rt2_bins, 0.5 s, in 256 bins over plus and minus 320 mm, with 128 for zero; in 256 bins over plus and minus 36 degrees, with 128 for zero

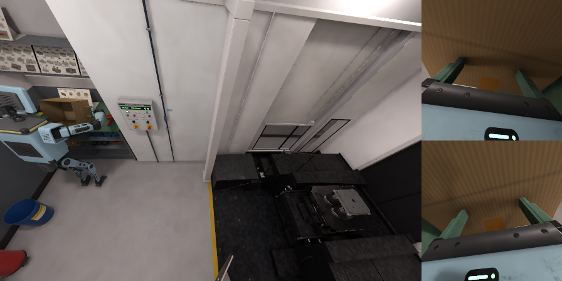R 555 -135 1067, 5 99 -10, 50 6 86, 110. L 514 237 1071, 30 -95 -10, -49 -6 -87, 110. Base. Camera -857 -1748 2476, 63 -5 -78, 5 -99 11

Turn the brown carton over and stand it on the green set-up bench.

0 131 129 122 115 200 125 0 129 129 122 122 201 134 1 128 128 128
